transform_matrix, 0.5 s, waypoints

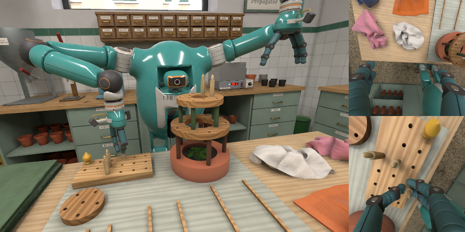R 345 -249 882, -3 0 -100, -91 -41 3, 4, tips 0 -11 146, 12 8 147, -12 11 147. L 370 337 1157, 0 0 -100, 0 -100 0, 126, tips 0 75 145, 12 -74 147, -12 -74 147. Base. Camera 900 -151 1160, -94 17 -30, 19 98 -4
right matrix: 0.407 -0.913 -0.031 0.345 -0.914 -0.407 0.002 -0.249 -0.014 0.028 -1.000 0.882; gripper: 0.004; thumb: 0.000 -0.011 0.146; index: 0.012 0.008 0.147; middle: -0.012 0.011 0.147
left matrix: 1.000 0.000 0.002 0.370 0.000 -1.000 0.004 0.337 0.002 -0.004 -1.000 1.157; gripper: 0.126; thumb: 0.000 0.075 0.145; index: 0.012 -0.074 0.147; middle: -0.012 -0.074 0.147
base: 0.000 0.000 0.000

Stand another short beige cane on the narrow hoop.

right matrix: 0.407 -0.913 -0.030 0.347 -0.913 -0.407 0.002 -0.249 -0.014 0.027 -1.000 0.957; gripper: 0.000; thumb: 0.000 -0.008 0.144; index: 0.012 0.006 0.146; middle: -0.012 0.007 0.146
left matrix: 1.000 0.000 0.003 0.370 0.000 -1.000 0.004 0.337 0.003 -0.004 -1.000 1.157
